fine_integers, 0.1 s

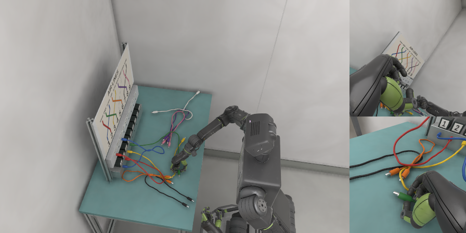R 425 -122 -2, -12 45 -88, 96 28 1, 4, tips 17 33 107, 18 60 108, 6 44 74, -10 41 66, -21 39 60. L 209 181 249, 8 -99 9, -87 -11 -49, 17, tips 17 -25 106, 17 -69 108, 6 -44 75, -10 -40 66, -21 -39 59. Base. Camera 239 876 1746, 13 -63 -77, -98 -18 -2
42457,-12220,-193,-16401,-21828,-4172,390,1706,3321,10659,1803,6046,10771,641,4375,7380,-972,4055,6640,-2107,3868,5994,20883,18069,24944,9450,-14746,16868,1684,1669,-2453,10600,1696,-6897,10780,638,-4377,7451,-977,-4006,6583,-2139,-3910,5934,0,0,0

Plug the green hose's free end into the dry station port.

42311,-12240,-295,-16398,-21806,-4078,0,1862,4154,10158,2003,5144,10270,638,4374,7308,-972,4055,6440,-2107,3868,5844,20884,18066,24944,9446,-14738,16872,1701,1664,-2436,10606,1661,-6901,10780,636,-4386,7480,-979,-4011,6587,-2089,-3897,5870,-5,-2,0
